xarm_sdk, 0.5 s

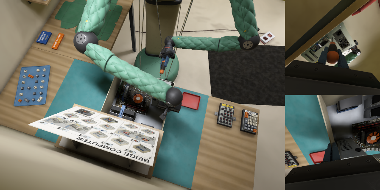R 810 20 162, 0 0 -100, -24 -97 0, 3. L 454 8 45, 97 -23 0, 15 63 76, 29. Base. Camera 1102 -98 1138, -36 -3 -93, -5 100 -1
right.set_servo_cartesian([810.1, 20.3, 161.9, 180.0, 0.0, -14.0])
right.set_gripper_position(22)
left.set_servo_cartesian([453.5, 7.8, 44.5, 90.2, 40.5, 76.6])
left.set_gripper_position(222)
base.move(0.0, 0.0, 0.0)

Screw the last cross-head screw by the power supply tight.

right.set_servo_cartesian([809.8, 19.6, 161.8, 179.8, 0.2, -14.0])
right.set_gripper_position(0)
left.set_servo_cartesian([456.6, 7.3, 43.9, 89.8, 2.6, 76.5])
left.set_gripper_position(1)
base.move(0.1, 0.0, 0.0)
